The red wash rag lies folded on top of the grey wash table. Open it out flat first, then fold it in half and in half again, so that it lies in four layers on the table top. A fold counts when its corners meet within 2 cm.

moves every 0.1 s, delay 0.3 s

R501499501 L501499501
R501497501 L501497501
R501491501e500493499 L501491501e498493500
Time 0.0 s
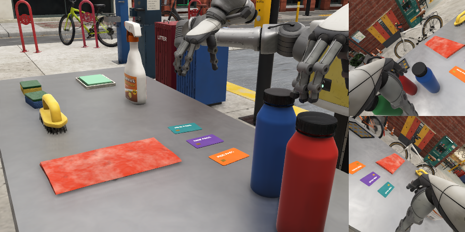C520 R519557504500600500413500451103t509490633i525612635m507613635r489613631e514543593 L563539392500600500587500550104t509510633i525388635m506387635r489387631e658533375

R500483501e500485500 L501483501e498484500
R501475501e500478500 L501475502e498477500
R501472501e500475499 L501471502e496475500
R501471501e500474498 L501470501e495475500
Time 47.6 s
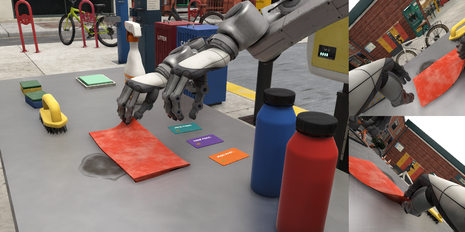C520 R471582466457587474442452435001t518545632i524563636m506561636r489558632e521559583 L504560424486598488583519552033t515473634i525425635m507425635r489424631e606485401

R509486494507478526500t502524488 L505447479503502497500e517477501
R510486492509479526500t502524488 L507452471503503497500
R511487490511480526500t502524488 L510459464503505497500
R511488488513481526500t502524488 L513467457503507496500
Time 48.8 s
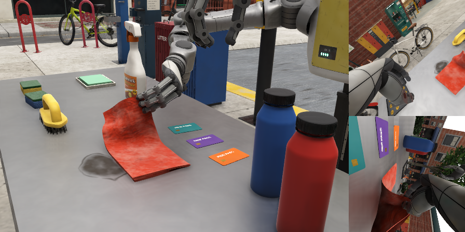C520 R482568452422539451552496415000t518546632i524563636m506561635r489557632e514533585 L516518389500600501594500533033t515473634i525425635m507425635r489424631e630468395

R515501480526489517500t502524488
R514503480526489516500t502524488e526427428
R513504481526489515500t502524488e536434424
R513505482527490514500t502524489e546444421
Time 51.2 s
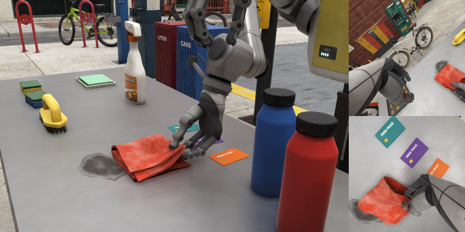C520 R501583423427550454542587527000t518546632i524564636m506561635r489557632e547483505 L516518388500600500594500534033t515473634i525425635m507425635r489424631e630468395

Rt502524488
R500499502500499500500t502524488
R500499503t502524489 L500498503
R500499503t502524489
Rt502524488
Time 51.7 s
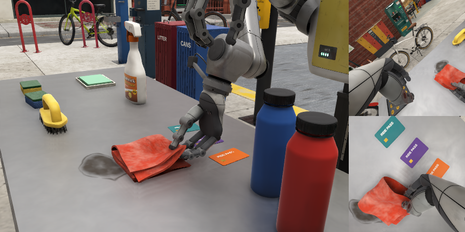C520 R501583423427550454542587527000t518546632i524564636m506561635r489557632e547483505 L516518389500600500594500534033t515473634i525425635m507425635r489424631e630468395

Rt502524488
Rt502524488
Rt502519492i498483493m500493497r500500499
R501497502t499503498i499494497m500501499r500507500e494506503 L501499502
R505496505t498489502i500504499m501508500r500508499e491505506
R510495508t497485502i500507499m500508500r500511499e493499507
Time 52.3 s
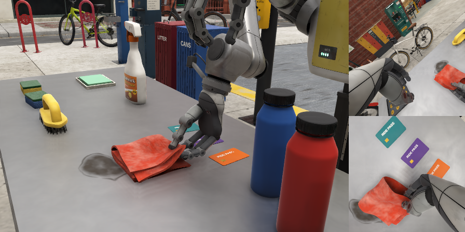C520 R500583423427550454542587527000t518546632i525564636m506561635r489557632e547483505 L516518389500600500594500534033t515473634i525425635m507425635r489424631e630468395

R516493512t497484502i501508500m500507500r500509500
R522490515t499493501i500504500m500503500r500506500
R525483517r500502500
R525474517t500501500i500499500e510472508
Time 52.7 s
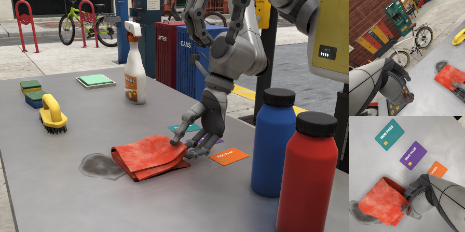C520 R503582425427550453542587527018t516534634i525569635m506569635r489568631e545482507 L516518389500600500594500534033t515473634i525425635m507425635r489424631e630468395

R518478513
R509489507
hold
hold
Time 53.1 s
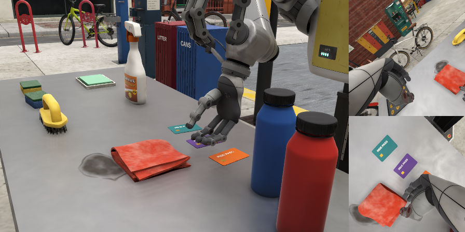C520 R512574431427550453542587527024t515530635i525571635m506571635r489571631e548471511 L516518389500600501594500534033t515473634i525425635m507425635r489424631e630468395

R500499501
hold
hold
R501498502
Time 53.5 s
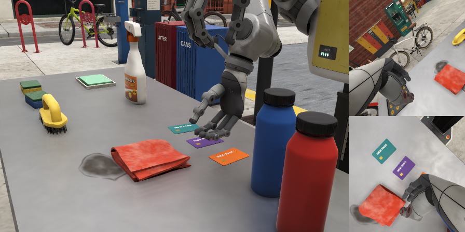C520 R513573432427550454542587527024t515530634i525570635m506571635r489571631e549468512 L515518389500600501594500534033t515473634i525425635m507425635r489424631e630468395

hold
hold
hold
hold
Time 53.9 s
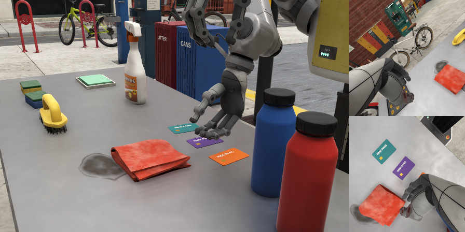C520 R514573432427550453542587527024t515530634i525570635m506571635r489571631e549468512 L516518389500600500594500534033t515473634i525425635m507425635r489424631e630468395

R502489521t500498500i500502500m500502500r500502500 L488516507497493500500
R503479541t499495500i500506500m500505500r500506500 L476535513495486500500
R499476554t499492500i500509500m500508500r500509500e483474545 L470547518494484499500e457513517
R494481557t498490499i500511500m500510500r500510500e477483550 L471549517494485499500e457517518
R490486556t498489499i500511500m500511500r500510500e471493555 L475551513494487500500e459522517
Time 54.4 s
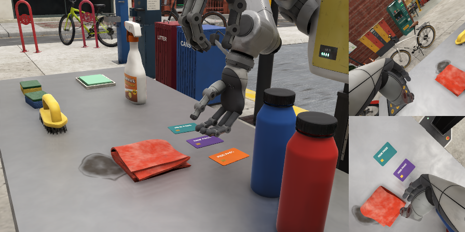C520 R514570436427550454542587527026t515529634i525572635m506572635r489573631e549466513 L513522389500600499592500539033t515473634i525425635m507425635r489424631e628468396

R488487554t498489500i500511500m500511500r500510500e473497556 L479554510495489500500e462527515
R486489554t498489500i500510500m500511500r500511500e472503560 L482555508497491500500e465531513
R485490555t498489500i500510500m500511500r500511500e476504561 L484555509497493500500e467534512
R483492556500501500500t498489500i500510500m500511500r500511500e478510564 L487555509498494501500e471536511
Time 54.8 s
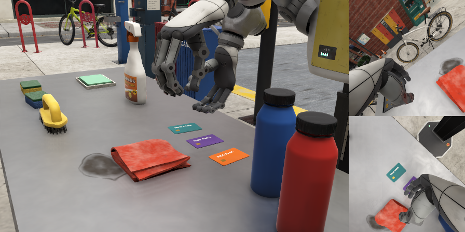C520 R511563458427550453542587527052t513517634i525585635m507585635r489585631e541457534 L502542395503600491582503557033t515473634i525425635m507425635r489424631e612474402

R484492552t499492500i500508500m500508500r500508500e485509558 L489555508498496501500e475537510
R490495534 L491556506e478538509
L493554504499499501500
L497545502500499501500
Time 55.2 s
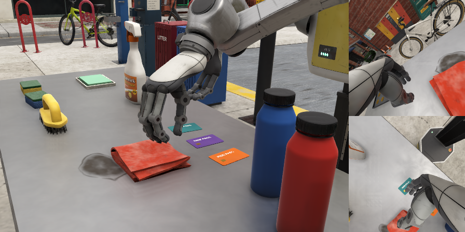C520 R505559480427550453542587527080t511503634i525599636m507599635r489600631e532458560 L495565398504599488576505565033t515473634i525425635m507425635r489424631e600486407

L500532500
L501515501
R501499501 L501504502
R501499502
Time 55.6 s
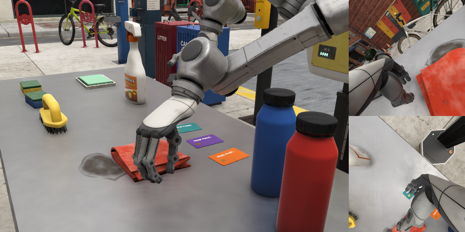C520 R503559486427550453542587527085t510500634i525601636m507602635r489602631e530459570 L492586399504599487575505566033t515473634i525425635m507425635r489424631e593500410

hold
hold
hold
R501500499 L502499499
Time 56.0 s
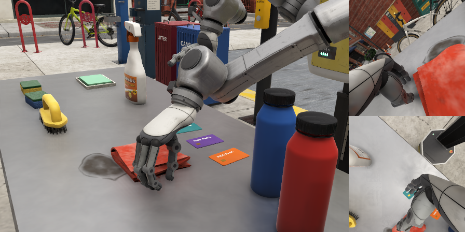C520 R503558486427550454542587527085t510500634i525602636m507602635r489602631e530459569 L492588400504599487575506566033t515473634i525425635m507425635r489424631e592503410

R501500498 L503499498
R501500499
hold
hold
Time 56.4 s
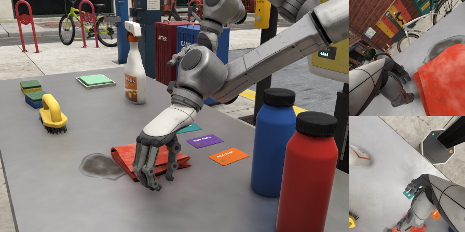C520 R503559486427550454542587527085t510500634i525602636m507602635r489602631e530459569 L492588399504599487575506566033t515473634i525425635m507425635r489424631e592503410

L498499505
L495499510
L495499512
L496499511
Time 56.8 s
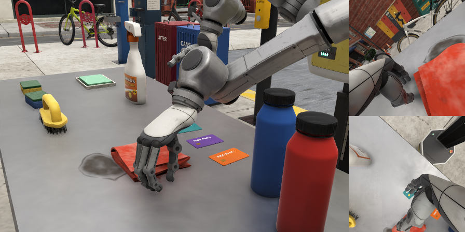C520 R503559485427550454542587527085t510500634i525602636m507602635r489602631e530459569 L492588399504599487575505566033t515473634i525425635m507425635r489424631e592503409

L497498509
L498498507
hold
hold
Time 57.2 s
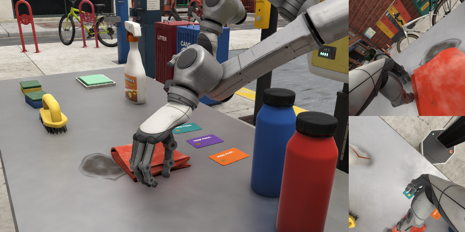C520 R503559485427550454542587527085t510500634i525602636m507602635r489602631e530459569 L490588403504599487575505566033t515473634i525425635m507425635r489424631e590504412

hold
hold
L501499501
hold
hold
L501499501
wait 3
L503499498e498499503
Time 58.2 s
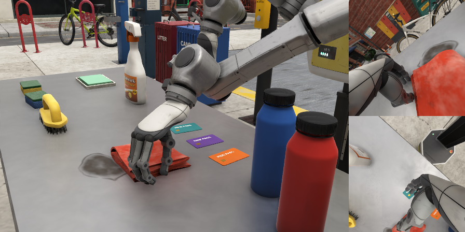C520 R503559485427550454542587527085t510500634i525602636m507602635r489602631e530459569 L489588405504599487575506566033t515473634i525425635m507425635r489424631e589504413

L505499495e500500500
L506496492
L507491492
L507474497
L506462504
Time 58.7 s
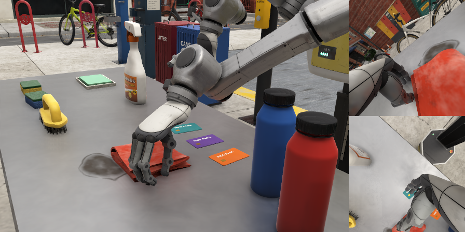C520 R503559485427550454542587527085t510500634i525602636m507602635r489602631e530459569 L490588404504599487575506566033t515473634i525425635m507425635r489424631e590503413

L504469506e502481503
L503486504e498493504
hold
hold
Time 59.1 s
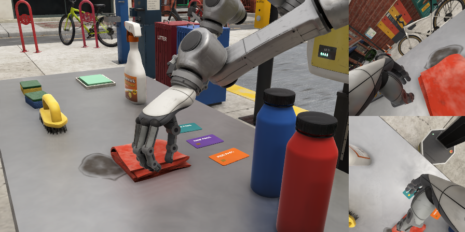C520 R503559485427550454542587527085t510500634i525602636m507602635r489602631e530459569 L492578403503599487575506566033t515473634i525425635m507425635r489424631e593498410

hold
hold
L492498504504502496500t499504500i500496500m500496500r500496500
L481498508509505493500t499508500i500493500m500493500r500493500
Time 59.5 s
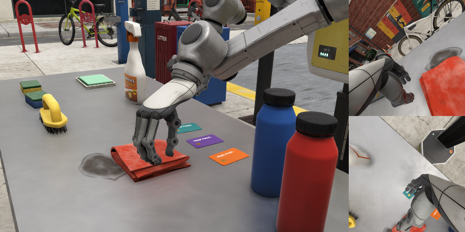C520 R503559485427550454542587527085t510500634i525602636m507602635r489602631e530459569 L492577403504599487575505566033t515473634i525425635m507425635r489424631e593495411

L475500512512507491500t498510500i500490500m500491500r500491500
L476502512511506492500
L481504510509505494500
L487506507506504496500i500499500
